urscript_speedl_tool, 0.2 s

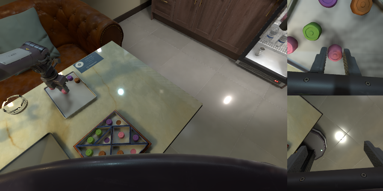R 427 211 343, 0 100 1, 100 0 3, 110. L -459 666 439, 0 100 0, 97 0 -24, 31. Base. Camera 696, 0 86 51, 100 0 0

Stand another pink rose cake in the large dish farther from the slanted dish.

speedl(in_tool([0.000, 0.000, 0.000, 0.00, 0.00, 0.00]), a=5) # right
rq_move(0) # right
speedl(in_tool([-0.002, 0.001, -0.001, 0.00, 0.00, 0.00]), a=5) # left
rq_move(184) # left
set_base([0.000, 0.000, 0.00])
